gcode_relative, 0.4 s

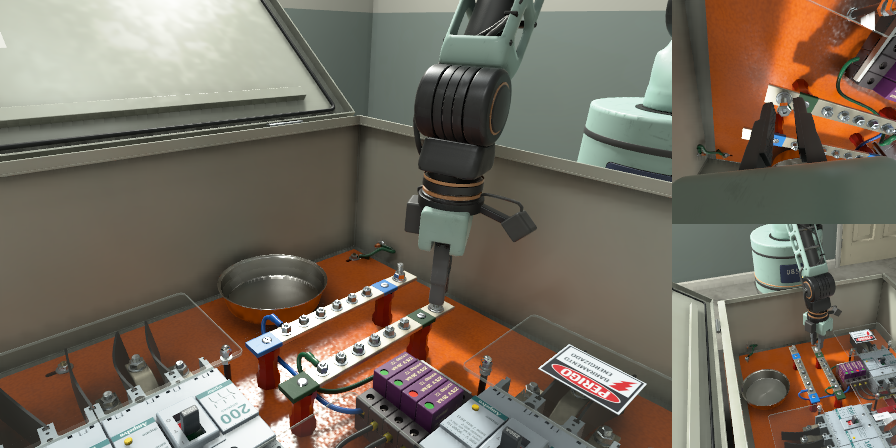R 636 -59 707, 0 0 -100, 88 48 0, 19. Camera 1042 218 1005, -61 -69 -39, -76 65 2

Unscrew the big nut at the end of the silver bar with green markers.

G91 G1 X0.0 Y0.0 Z0.0 A0.1 B0.1 C-47.2 S19.4
